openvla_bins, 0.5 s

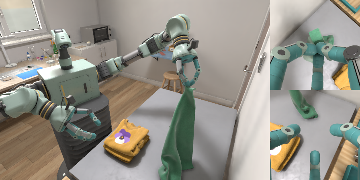R -152 150 574, 85 49 19, -34 80 -50, 52, tips 0 -34 147, 30 17 147, -30 17 147. L 203 -25 598, 13 98 -17, -79 0 -61, 1, tips 0 9 144, 4 -2 141, -12 -1 143. Base. Camera 1483, -2 -87 -50

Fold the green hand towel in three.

169 137 154 128 113 106 113 128 124 128 131 130 128 126 130 128 128 128 128 128 128 128 23 128 128 128 128 128 128 128 128 128 128 128 128
